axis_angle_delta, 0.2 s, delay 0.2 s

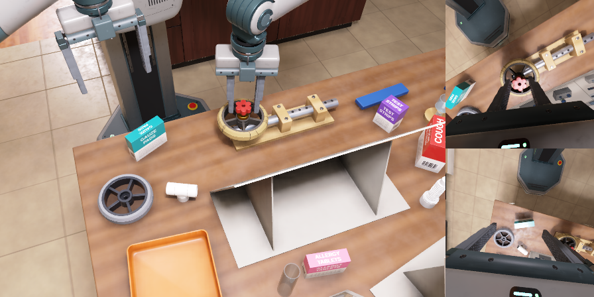R 489 -184 238, 0 0 -100, 0 100 0, 128. L 595 71 118, -1 0 -100, 47 88 0, 48. Camera 1137 -265 806, -53 27 -80, 46 89 0

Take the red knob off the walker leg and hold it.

right position: 0.0 0.0 0.0; rotation: -0.40 -0.92 0.07 0.1
left position: 0.0 -0.1 0.0; rotation: 0.17 0.64 -0.75 0.1; gripper: 0.8
